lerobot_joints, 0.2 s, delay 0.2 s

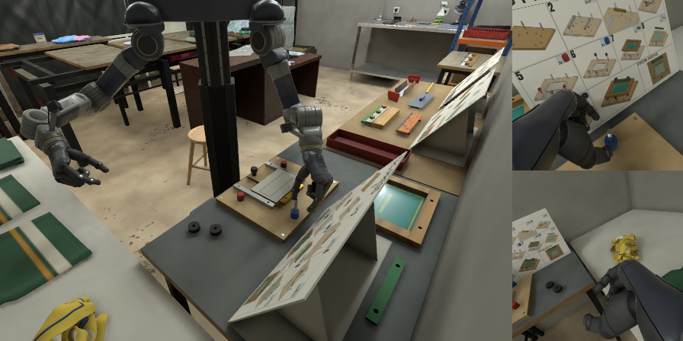R joints 81 53 -76 78 108 -62 -3, 511 -302 141, 0 82 -57, 100 0 0, 25, tips 15 19 124, 15 74 125, 7 44 74, -10 40 66, -22 39 60. L joints 44 30 -45 89 19 -64 44, 599 247 74, 24 -40 -89, -87 -50 -1, 28, tips 15 -17 125, 15 -77 125, 6 -43 74, -10 -40 65, -22 -39 60. Torso joints 620. Base. Camera 1129 81 561, -82 6 -58, 8 100 -1
{"right_j1.pos": 81.0, "right_j2.pos": 53.3, "right_j3.pos": -76.2, "right_j4.pos": 77.9, "right_j5.pos": 108.0, "right_j6.pos": -62.3, "right_j7.pos": -2.7, "right_grip.pos": 26, "right_thumb_x.pos": 15.1, "right_thumb_y.pos": 19.3, "right_thumb_z.pos": 124.3, "right_index_x.pos": 15.4, "right_index_y.pos": 74.5, "right_index_z.pos": 125.1, "right_middle_x.pos": 6.5, "right_middle_y.pos": 43.8, "right_middle_z.pos": 73.8, "right_ring_x.pos": -10.2, "right_ring_y.pos": 40.1, "right_ring_z.pos": 65.7, "right_little_x.pos": -21.6, "right_little_y.pos": 39.0, "right_little_z.pos": 59.9, "left_j1.pos": 44.4, "left_j2.pos": 29.6, "left_j3.pos": -45.4, "left_j4.pos": 89.2, "left_j5.pos": 19.4, "left_j6.pos": -64.1, "left_j7.pos": 43.9, "left_grip.pos": 29, "left_thumb_x.pos": 14.9, "left_thumb_y.pos": -16.7, "left_thumb_z.pos": 124.7, "left_index_x.pos": 14.8, "left_index_y.pos": -76.6, "left_index_z.pos": 125.1, "left_middle_x.pos": 6.4, "left_middle_y.pos": -43.4, "left_middle_z.pos": 74.1, "left_ring_x.pos": -9.8, "left_ring_y.pos": -40.2, "left_ring_z.pos": 65.3, "left_little_x.pos": -21.6, "left_little_y.pos": -39.2, "left_little_z.pos": 59.6, "t1.pos": 619.6, "forward.pos": 0.0, "left.pos": 0.0, "turn_left.pos": 0.0}

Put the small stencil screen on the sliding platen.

{"right_j1.pos": 81.0, "right_j2.pos": 53.3, "right_j3.pos": -76.2, "right_j4.pos": 77.9, "right_j5.pos": 108.0, "right_j6.pos": -62.3, "right_j7.pos": -2.7, "right_grip.pos": 26, "right_thumb_x.pos": 15.2, "right_thumb_y.pos": 19.3, "right_thumb_z.pos": 124.3, "right_index_x.pos": 15.5, "right_index_y.pos": 74.2, "right_index_z.pos": 125.1, "right_middle_x.pos": 6.5, "right_middle_y.pos": 44.0, "right_middle_z.pos": 73.6, "right_ring_x.pos": -10.3, "right_ring_y.pos": 40.0, "right_ring_z.pos": 65.7, "right_little_x.pos": -21.3, "right_little_y.pos": 39.1, "right_little_z.pos": 59.9, "left_j1.pos": 46.1, "left_j2.pos": 32.6, "left_j3.pos": -43.4, "left_j4.pos": 89.0, "left_j5.pos": 23.4, "left_j6.pos": -66.7, "left_j7.pos": 40.8, "left_grip.pos": 29, "left_thumb_x.pos": 14.9, "left_thumb_y.pos": -16.8, "left_thumb_z.pos": 124.7, "left_index_x.pos": 14.7, "left_index_y.pos": -76.6, "left_index_z.pos": 125.1, "left_middle_x.pos": 6.4, "left_middle_y.pos": -44.1, "left_middle_z.pos": 73.8, "left_ring_x.pos": -9.9, "left_ring_y.pos": -40.3, "left_ring_z.pos": 66.1, "left_little_x.pos": -21.0, "left_little_y.pos": -39.1, "left_little_z.pos": 59.2, "t1.pos": 619.6, "forward.pos": 0.1, "left.pos": 0.1, "turn_left.pos": 0.0}
